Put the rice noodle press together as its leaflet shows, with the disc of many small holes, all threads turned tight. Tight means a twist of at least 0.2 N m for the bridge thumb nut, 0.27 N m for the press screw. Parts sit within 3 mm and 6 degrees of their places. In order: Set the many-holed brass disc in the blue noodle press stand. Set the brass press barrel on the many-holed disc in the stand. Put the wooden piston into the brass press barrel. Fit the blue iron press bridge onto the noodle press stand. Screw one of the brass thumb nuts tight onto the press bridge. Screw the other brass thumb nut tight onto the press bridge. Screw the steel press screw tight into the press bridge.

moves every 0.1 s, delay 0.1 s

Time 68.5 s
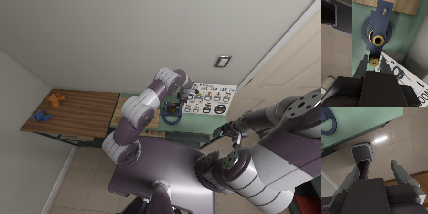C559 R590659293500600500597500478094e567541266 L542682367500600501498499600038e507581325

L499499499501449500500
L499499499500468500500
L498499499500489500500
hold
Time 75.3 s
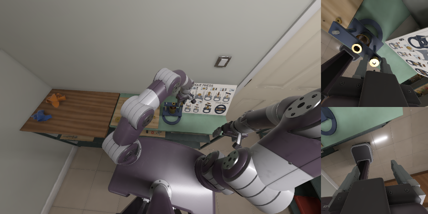C559 R590659293500600500597500478094e567541266 L542683367500600501585499553038e507582325

L498499499500445500500
L499499499500445500500
L499499499500446500500
L499499499501446500500
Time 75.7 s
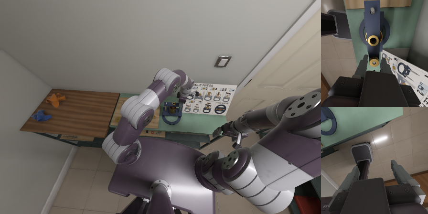C559 R590658293500600500597500478094e567541266 L541683367499600500519500598038e507582325

L499499499501445500500
L499499499501449499500
L499499500500468499500
hold
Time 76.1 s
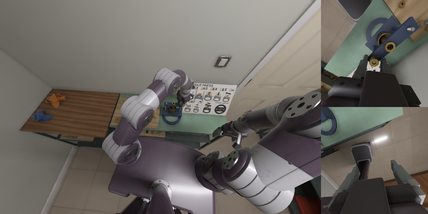C559 R590658293500600500597500478094e567541266 L542683367500600501446499584038e507582325

hold
L499499499500500500477
hold
hold
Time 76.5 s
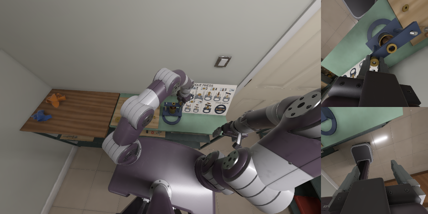C559 R590659293500600500597500478094e567541266 L542683367500600500443500582026e507582325

hold
L498499500501504500500
L498499500501523500500
L498499500500544500500
L498499499500553500500
